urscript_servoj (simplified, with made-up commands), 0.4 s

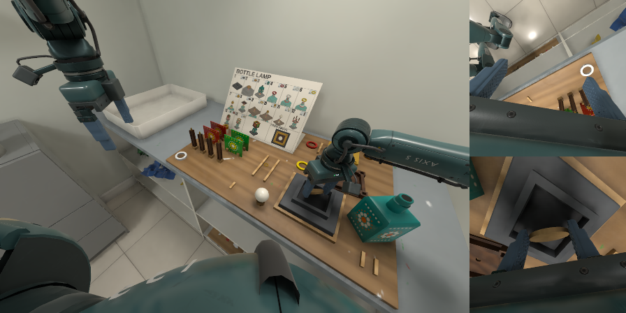R joints 86 45 -92 108 -94 86 -137, 436 -176 75, 1 1 -100, -35 94 0, 56. L joints 154 -18 137 109 33 66 59, 379 358 266, -1 0 -100, 94 34 -1, 110. Torso joints 325. Base. Head 11 42. Camera 111 16 479, 72 14 -68, 19 -98 0
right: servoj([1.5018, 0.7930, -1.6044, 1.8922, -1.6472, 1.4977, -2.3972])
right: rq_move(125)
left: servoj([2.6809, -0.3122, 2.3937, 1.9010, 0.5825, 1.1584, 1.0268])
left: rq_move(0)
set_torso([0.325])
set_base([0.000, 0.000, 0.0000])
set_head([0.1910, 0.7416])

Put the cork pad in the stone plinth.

right: servoj([1.4821, 0.8062, -1.6163, 1.9105, -1.6655, 1.4825, -2.3897])
right: rq_move(147)
left: servoj([2.6799, -0.3122, 2.3938, 1.8989, 0.5822, 1.1596, 1.0280])
